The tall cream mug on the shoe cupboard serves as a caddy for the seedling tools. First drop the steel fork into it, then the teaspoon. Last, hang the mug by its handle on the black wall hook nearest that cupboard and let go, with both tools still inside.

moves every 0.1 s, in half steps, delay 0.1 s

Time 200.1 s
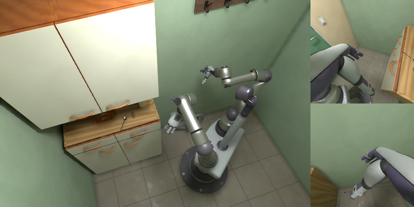C558 R577807495453589501514506599105t516488636i528615637m506616638r482616634 L509808399475593528542484589106t517512636i528385637m505384638r482384634

hold
R499500499
R491504498500498500500
R478510491497494500500
R465516485496490502500
R451522480493486505500
R439530475490482505500
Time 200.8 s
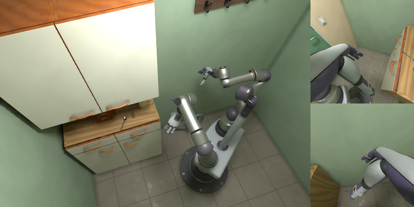C558 R573809493453588497509508599105t516488636i528615637m505616638r482616634 L509808399475593528542484589106t517512636i528385637m506384638r482384634

R429536468488480505500
R422540461486478506500
R417546457485474508500
R413552453482472511500
R410556451478474512500
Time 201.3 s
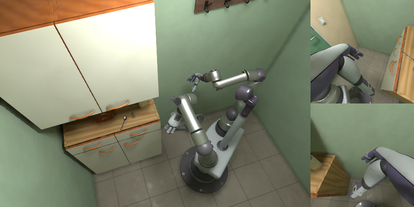C558 R553820483452585477489520597105t516488636i528615637m506616638r482616634 L509808399475593528542484589106t517512636i528385637m506384638r482384634

R410556451477476514500
R413558451474476517500
R417556452471478520500
R421554456470480521500
R429548463469484523500
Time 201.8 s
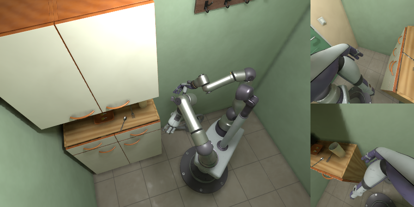C558 R529835469450569448463538585105t516488636i528615637m505616638r482616634 L509808400475593528542484589106t517512636i528385637m505384638r482384634

R435542471470488524500
R441538479472492526500
R448532488472494526500
R455526497473498527500
R462524503474500525500
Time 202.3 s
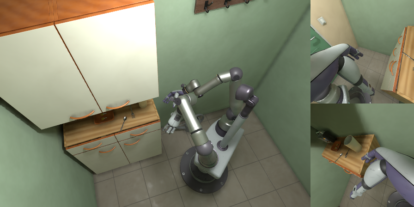C558 R512845460445540426445549568105t516488636i528615637m505616638r482616634 L509808399475593528542484589106t517512636i528385637m505384638r482384634

R469522510479504524500
R475518515480506522500
R482514516483506519500
R487514518485506516500
R491512516489506515500
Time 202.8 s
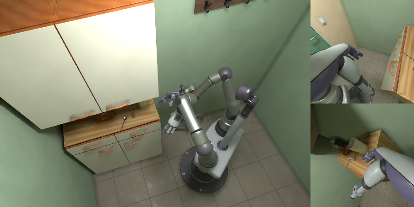C558 R504850462437512423436549559105t516488636i528615637m505616638r482616634 L509808400475593528542484589106t517512636i528385637m505384638r482384634

R492508515492506512500
R496506510493504507500
R497504506496502504500
hold
hold
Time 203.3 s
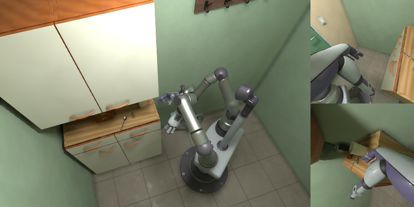C558 R502851466434500425434546559105t516488636i528615637m505616638r482616634 L509808400475593528542484589106t517512636i528385637m506384638r482384634

hold
R504512498497506506500t500505501i500495501m500495500r500495500 L490508518502502504500t500495501i500505501m500505500r500505500
R507524495493514510500 L478518539503502511500
R503526494492520515500m500495500r500495500 L468528560505504518500m500505500r500505500
R500520492492526517500t500505501m500499500 L460534574507506522500t500495501i500502500m500501500
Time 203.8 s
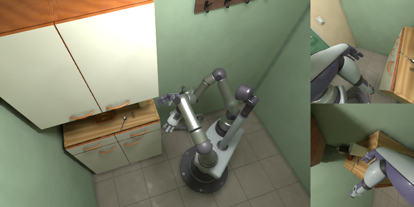C558 R502854466430496429435545561103t517492637i528611638m505612638r483612634 L507809404472592529543485589103t517508637i528389638m505388638r483388634

R494512492494528519500t500501500i500499500m500499500 L454538580508506524500t500499500m500501500
R491502492494528519500 L454538577508506524500
R490500491494528519500 L454538577508506524500t500502500
R489500488494530519500t500499500 L456538579508508524500
R489500488494530519500 L454540577510508525500
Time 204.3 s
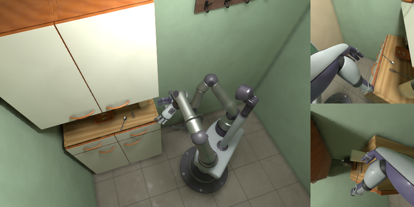C558 R500855465416479449445538574099t517494637i528609638m505610638r483610634 L494819425456582537551489585099t517506637i528391638m505390638r483390634

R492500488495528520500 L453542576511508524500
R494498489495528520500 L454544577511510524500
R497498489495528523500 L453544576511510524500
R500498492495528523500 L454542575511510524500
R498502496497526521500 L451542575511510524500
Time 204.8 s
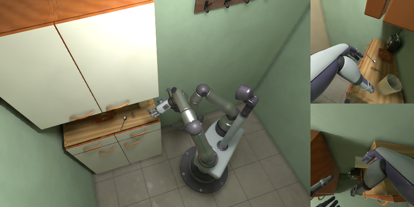C558 R499854463411462474461532586100t517493637i528609638m505610638r483610634 L481830446444567548560494580100t517507637i528391638m505390638r483390634

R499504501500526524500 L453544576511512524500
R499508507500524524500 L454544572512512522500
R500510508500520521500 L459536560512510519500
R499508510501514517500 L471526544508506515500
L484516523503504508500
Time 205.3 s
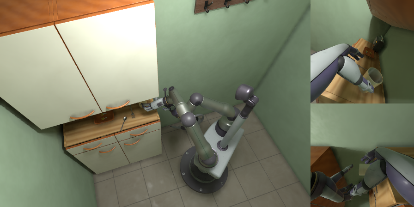C558 R499855465417444493475526593100t517493637i528609638m505610638r483610634 L469841466438550560569499573100t517507637i528391638m506390638r483390634

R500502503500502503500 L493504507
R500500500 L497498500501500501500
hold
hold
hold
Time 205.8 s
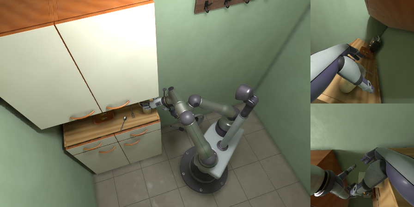C558 R499856466419441496477524594100t517493637i528609638m506610638r483610634 L467843469437547562570500571100t517507637i528391638m506390638r483390634

R506502484496500499500 L499510501500498500500t500499500r500502500
R514504467491500498500 L497522503500494500500t500492502i500505501m500503500
R518504459489500498500 L493530505500492500500t500480503i499512502m500507500
R518504465489500498500 L495532506500492500500t501468502i499518502m500511500
R512502478 L495530506500492500500t501473500i499515501r500505501
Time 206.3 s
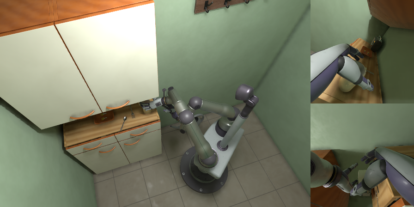C558 R502856460419442499478529593100t517493637i528609638m505610638r483610634 L466847469435547559567500574089t517500639i527396639m505393638r483391634

L496526504500492500500t500486499i500508500
L497522506t499527497i502484497m500493500r500499500
L499522504500498497500t498534496i502481497m500491500r500498499
L500514503501498499500i502483497
L500502500t500510498i501490498m500498500
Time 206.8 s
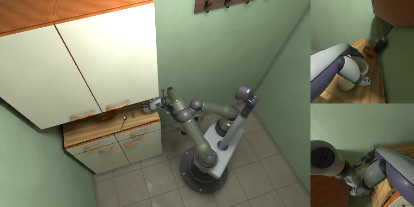C558 R503856458418442500478532592100t517493637i528609638m506610638r483610634 L465853470432547556563500577086t517497639i528394638m506394638r483393634

Lt501500500i500499500m500501500
Lt501497501i500505501
Lt500495500i499507501m500502500r500504500
Lt500494500i499508501m500505500r501506500
Lt500495500i499507500
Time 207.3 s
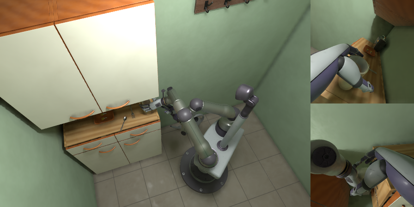C558 R503856458418442500478532592100t517493637i528609638m506610638r483610634 L465853470431547556563500578097t517505637i528391638m505392638r483393633

Lt500494500i499506500m500505500r500501500
Lt500494500i499505500m500505500
Lt500494500i499506500m500505500
Lt500494500i500501500m500505500
Lt500495500m500505500
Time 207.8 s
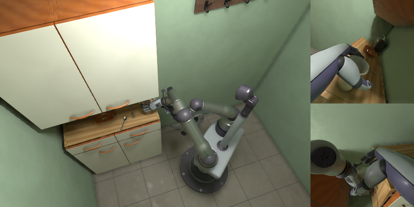C558 R503856458418442500478532592100t517493637i528609638m506610638r483610634 L464853470431547556563500578079t517496637i527399638m505400638r483396633

Lt500495500m500505500
Lt500495500m500500499
Lt500496500m500499500
Lt500496500
Lt500496500
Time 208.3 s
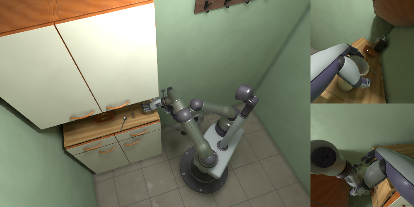C558 R503856458418442500478532592100t517493637i528609638m506610638r483610634 L465853470431547556563500578071t517488637i527399638m505402638r483396633

Lt500496500
hold
Lt500497500
hold
hold
Lt499498500
hold
hold
Lt500498500
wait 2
Lt500499500
Lt500499500
hold
Lt500499500
Lt500499500
hold
Lt500501500i500504501m500501500r500502500
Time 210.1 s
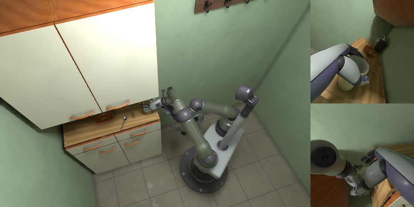C558 R503856458418442500478532592100t517493637i528609638m506610638r483610634 L465853470431547556563500578062t517479637i527399638m506402638r483396633

Lt501493499i499508501m500504500r500503501
Lt501484497i499513500m500506499r500504501
Lt502479495i499514500m500507499r500504500
Lt501481496
Lt501480495i499513499m500508499r500504500
Lr500504500
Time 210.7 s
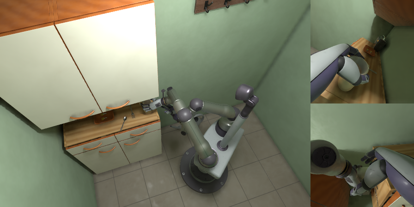C558 R503856458418442500478532592100t517493637i528609638m505610638r483610634 L465853470431547556563500578053t517476636i526406638m506406637r484399634

Lr500505500
Lt501480495i499511500
hold
L500492500
L500482500
L500466500
L504454498
L517438496497494497500
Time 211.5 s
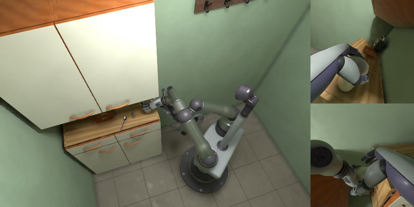C558 R503856458418442500478532592100t517493637i528609638m506610638r483610634 L464850470431547556563500578053t517476636i526407638m506406637r484400634

L528430493491488495500
L541438491485482489500
L546454491481480483500
L542474489478484477500
L532490486475490477500
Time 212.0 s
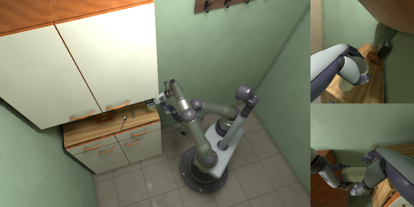C558 R503856458418442500478532592100t517493637i528609638m505610638r483610634 L473834468429557542553503585053t517476636i526407638m506406637r484400634

L523500486479496481500
L517504491484498485500
L508502494
L501500499497500497500
hold
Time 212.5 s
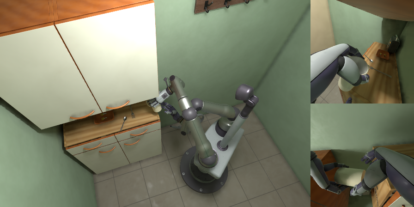C558 R503856458418442500478532592100t517493637i528609638m506610638r483610634 L479834464437573528549510586053t517476636i526407638m505406637r484400634

L500500500
R497498500t500502500i500498500m500497500r500497500
R483492501499498504500t500504501m500499500r500496500
R466484502498496509500t500518502i499491501m500495500
R456476504499496510500t500502500i500498500m500497500
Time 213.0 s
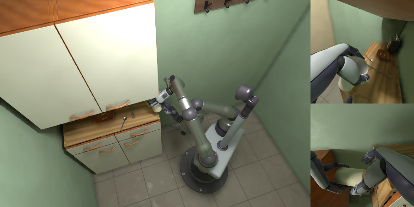C558 R502856458419441500477532592096t517495637i528607638m506609638r483608634 L479834464438573528550510586053t517476636i526407638m505406637r484400634

R455472502499496507500t500511501i500494501m500495500
R462474501t500492498i500503499m500499500
R470476497t500504500i500497500m500497500
R476480497500500500500t500493498i500503499m500501500
R480484498 Lt500479495i500510500r500504500
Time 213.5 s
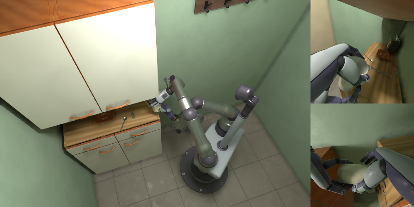C558 R491849458423437499473532591085t517502638i527603639m505604638r483606634 L479834464438573528550509586053t517476636i526407638m505406637r484400634

R486488501m500502500
R489490501
R494494500t500499500
hold
hold
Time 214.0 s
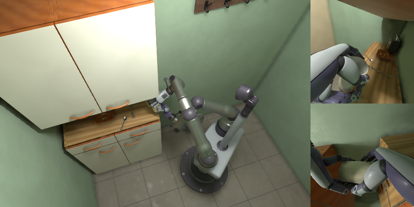C558 R487846458423437499473531591091t517498636i527605638m506606638r483606634 L479834464438573528550509586053t516476636i526407638m506406637r484400634

R500500500t500505500i500497500m500497500r500497500
Rt500506500i500495500m500495500r500495500
Rt500506500m500495500
Rt500506500i500495500m500495500r500495500
Rt500506500i500495500m500495500r500495500
Rt500506500i500495500m500495500r500495500
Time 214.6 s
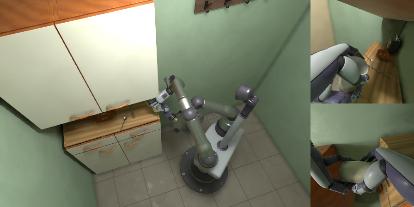C558 R487846458423437499473531591079t517504637i527600638m506600638r484601634 L479834464438573528550509586053t516476636i526407638m505406637r484400634

Rt500505500i500495500m500495500r500495500
Rt500505500i500495500m500495500r500495500
Rt500505500i500501500m500495500r500495500
Rt499500500i500501500m500499500r500495500
Rt500507500i500495500m500498500r500496500 Li500510500r499504500
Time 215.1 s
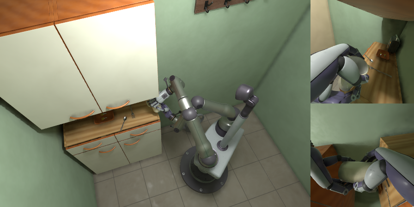C558 R487846458423437499473532591067t517511637i526595638m506594638r484593634 L479834464438573528550510586053t516476636i526407638m506406637r484400633

Rt501515499i499490500m500495499 Lt502480496i500510500r499504500
Rt501522498i499487500m500493499 Li500510500r499504500
Li500510500r499504500
Rt501521497i499486499m500491498r500498500 Li500510500r499504500
Li500510500r499504500
Li500510500r499504500
L500500500t501484497i500507500m500505500r499503500
Lt500495499i500502500m500502500r500501500
Lt500501500i500499500m500499500r500499500
Lt500501500i500499500m500499500r500499500
Lt500501500i500498500m500498500r500498500
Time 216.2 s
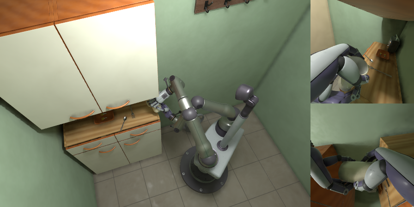C558 R487846458423437499473532591064t517513637i526594638m505593638r485588634 L479834464438573528550509586055t516477636i526406638m505405638r484399633

Lt500502500i500498500m500497500r500497500
Lt500508500i501495500m500494500r499494500
Lt501519500i501489500m500489500r499491500
Lt501523500i501486500m500486500r499489500
Li501491500m500490500r499491500
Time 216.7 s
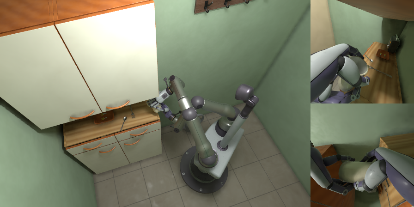C558 R487846458422437499473532591064t515513637i526593638m505593638r485588634 L479834464438573528550510586071t516486637i527399638m506398638r483393633

Rt503521497m500492499 Lt500509500i500498500m500497500r500496500
Li500503500m500502500r500501500
Li500504500m500504500r500504500
Li500502500r500504500
Lr500504500
Lr500504500
Lr500504500
Rt504521497 L501498499
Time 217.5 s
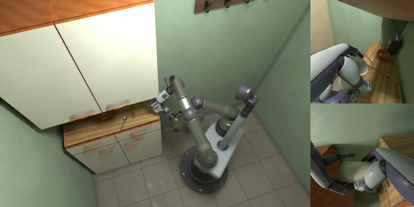C558 R487846458423437499473532591064t516513637i526594638m506594638r485588634 L479834464438573528550510586094t516504637i528393638m506393638r483391634

L510484495
L522468490
L532452486
L539444484
L536448484
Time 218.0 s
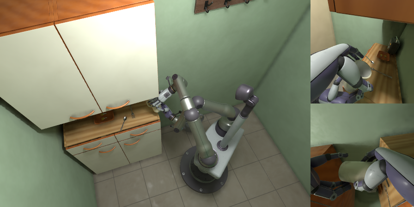C558 R487846458423437499473532591064t517513637i526594638m506594638r485588634 L484826462438573528550510586094t516504637i528393638m506393638r483393633

L528462487
L514480494
L504492498
hold
hold
hold
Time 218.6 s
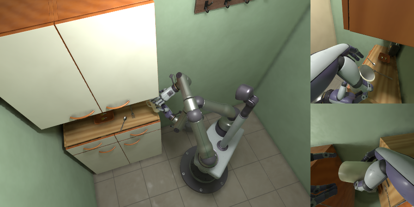C558 R487846458423437499473532591064t517513637i526594638m506594638r485588634 L489819460438573528550510586094t516504637i528393638m506393638r483393633

Lt500501500i500499500m500506500r500502500
Lt500504500i500496500m500529496r502519500
Lt500506500i500494500m500554481r504543492
Lt500507499i500494499m500559466r505562474
Lm500538471r504556457
Lm500516483
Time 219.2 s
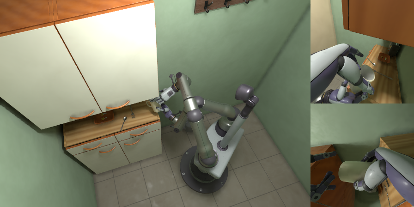C558 R487846458423437499473532591064t517513637i526594638m505594638r485588634 L489819460438573528550510586075t516511636i528387638m506452614r488447619

Li500499500m500506490
Lm500504493r500504492
hold
Lt501497501i500502501r500501498
R498498493501496501500 Lt500490501i499509501
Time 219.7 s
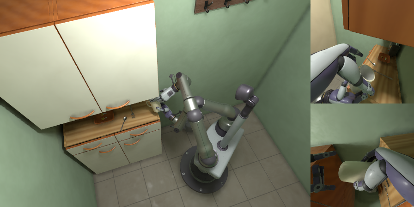C558 R487846458423437499473532591064t517513637i526594638m505594638r485588634 L489819460438573528550510586071t516512636i528386637m506463599r489469589

R499498483503488500500 Lt500485501i499514501
R500498470504482501500 Lt500487500
R499496462506476503500 Lt500490499i499510499
R499498456506470503500 Lt500492496i499510494
R502496456506470503500 Lt501489488i500511488
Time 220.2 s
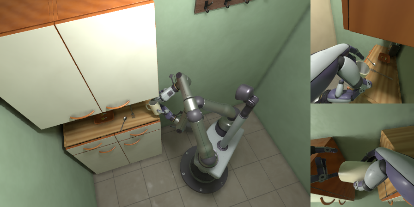C558 R487846450425436484458528586064t517513637i526594638m505594638r485588634 L489819460438573528550510586045t517494637i527402638m506463599r489469588

R502498456507470501500 L492510506499502499500t500487480i499513478
R502500453507470501500 L478528512496504499500t500490483i499511481
R502500453506470503500 L461548519493506496500t499491488i499510487
R503500452506470503500 L447564525491508495500t500499499i500502500m500501499r500500499
R505504456506470503500 L442572528490510493500t500498499i500500499m500501500r500499500
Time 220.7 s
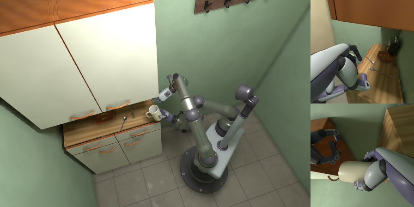C558 R488845436433436461435523572064t517513637i526594638m506594638r485588634 L483827463440576527553512584019t517477616i526420615m506463599r489469588

R505506456506470503500 L442576528490512493500t500498500i500502499r500499500
R505510456506470503500 L442576526491512495500t500493497i499508495m500501497r500501497
R505514456506470503500 L440578524491512495500t500499499i500502499m500499500r500501500
R506516457504470501500 L440576521491512495500t500498499i500503499m500500499r500501500
R506516457504470501500 L437576522491514495500t500502500i500497501m500499502r500500502
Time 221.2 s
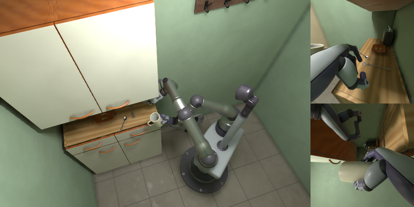C558 R490848423449437441417519552064t517513637i526594638m505594638r485588634 L467848470448582525562516577013t517474615i525424613m506464597r489470587

R506520460506470503500t501521497 L434572516493516493500i500498501
R508526461506470503500 L428568511494516489500
R508528464504470501500 L421556501495518488500
R505528467504470501500 L413544489496522483500
R507532471504470501500t503521497r500497500 L418526474496526480500
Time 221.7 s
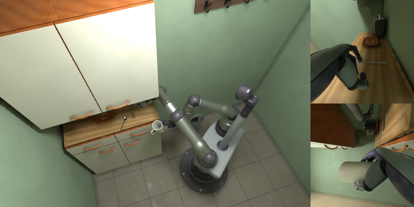C558 R493855412468439428405516527064t516513637i526594638m505594638r485588634 L448867472460588526574515565016t517475615i526422614m506463599r489470588

R506536476506470503500 L432514462498526479500
R509540478506470503500 L454506453496526478500
R510540482506470503500 L469508445493526478500
R509538487504474501500 L483504447493522481500
R507530493504480501500i499487499r500499500 L493504454493516483500
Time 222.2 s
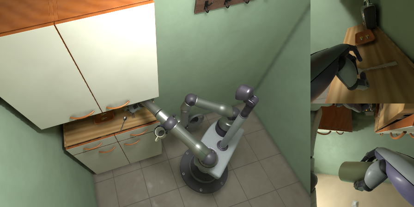C558 R497865405492441420401514500064t517513637i526594638m506593638r485587634 L435871460485595527589501546016t517475615i526422614m506463599r489470588

R504520496504488501500 L500502470497510489500
R501508499501496501500 L501500487
hold
R500498500
hold
L501506499
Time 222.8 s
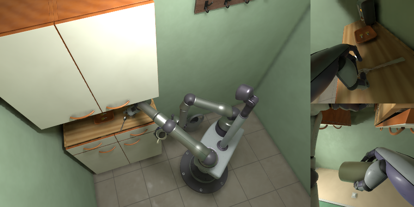C558 R498868404498442418401513493064t517513637i526594638m506593638r485587634 L435872455493596526591496540016t517475615i526422614m505463599r489470588

L504516496500502500500
L504524496
L506528497500502500500
L506528497
L503524497
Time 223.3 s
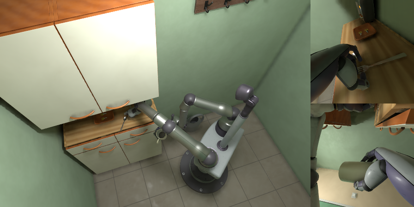C558 R498868404498442418401513493064t517513637i526594638m505593638r485587634 L436877454494596526592496539016t517475615i526422614m506463599r489470588

L500520500
L499516499
L499508499
L500504500
hold
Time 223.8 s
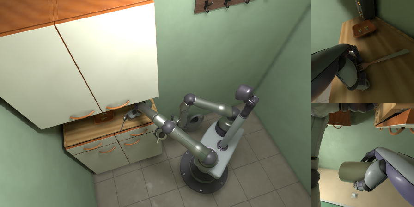C558 R498868404498442418401513493064t517513637i526594638m505593638r485587634 L436881454494596526592496539016t517475615i526422614m505463599r489470588

hold
hold
L500504500
L500506500
L500506500
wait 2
Lt500496498i500505500
hold
